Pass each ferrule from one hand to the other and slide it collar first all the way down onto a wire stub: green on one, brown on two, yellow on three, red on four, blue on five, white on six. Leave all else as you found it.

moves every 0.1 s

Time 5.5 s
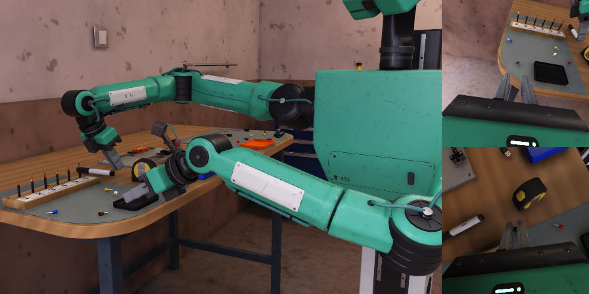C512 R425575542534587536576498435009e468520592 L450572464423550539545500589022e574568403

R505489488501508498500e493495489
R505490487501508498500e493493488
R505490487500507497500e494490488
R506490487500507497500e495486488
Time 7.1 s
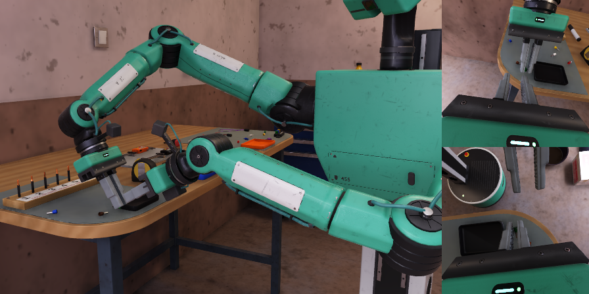C512 R442582475542589482458501409009e460490557 L450571464423550539545500589022e573568403

R502510495
R501503499499501501500
hold
hold
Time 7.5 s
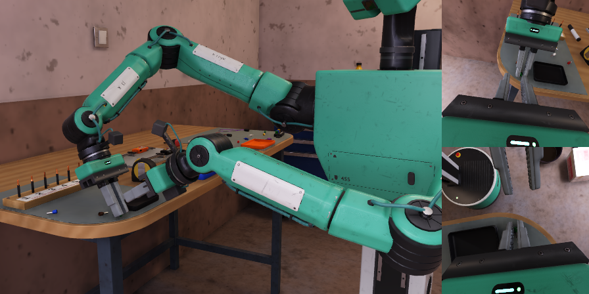C512 R443585473540589479455499410009e459491556 L450571464423550539545500589022e573568403

R501500501500500500513
hold
hold
R501496500
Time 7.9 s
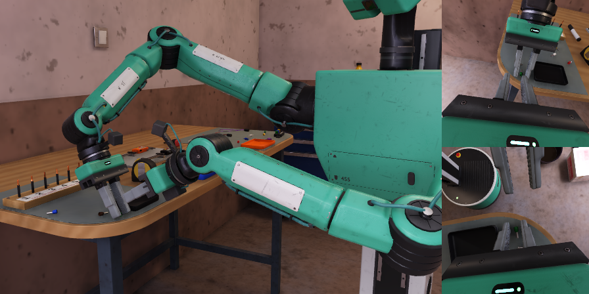C512 R443585473541589479455500410022e459491556 L450572464423550539545500589022e573568403

R500492501
R499484501499499501500
R498477502497497502500
R498477503493493504500
